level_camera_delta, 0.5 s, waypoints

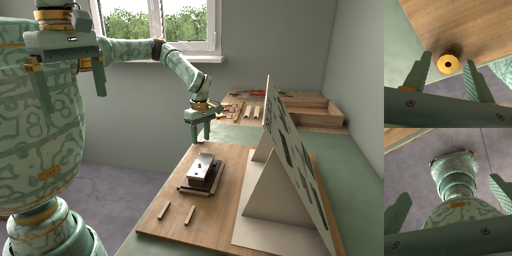R -227 116 448, 0 100 0, -47 0 -88, 110. L 20 385 814, 1 100 0, -80 1 -60, 46. Base. Camera 417, -1 39 92, 100 3 0

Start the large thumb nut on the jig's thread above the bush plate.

R500500500 L500500500500500500493 B500500500
